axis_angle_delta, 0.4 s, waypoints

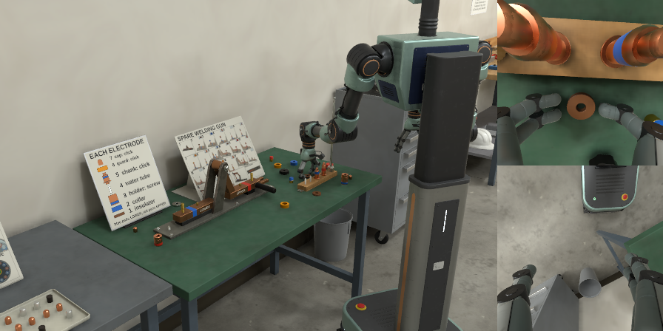R 400 -246 126, 0 0 -100, 0 100 0, 126, tips 0 -75 146, 12 74 147, -12 74 147. L 508 231 1, -1 0 -100, -50 86 0, 48, tips 0 33 130, 12 -32 130, -12 -32 131. Base. Camera -1560 1228 940, 88 -30 -36, -32 -95 -1

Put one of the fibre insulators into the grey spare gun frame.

right position: 0.0 0.1 0.0; index: 0.0 0.0 0.0; middle: 0.0 0.0 0.0
left position: -0.1 0.1 -0.4; rotation: 0.61 -0.42 0.67 0.8; gripper: 4.8; thumb: 0.0 -0.2 0.0; index: 0.0 0.2 0.0; middle: 0.0 0.3 0.0
base: 0.0 0.0 0.0
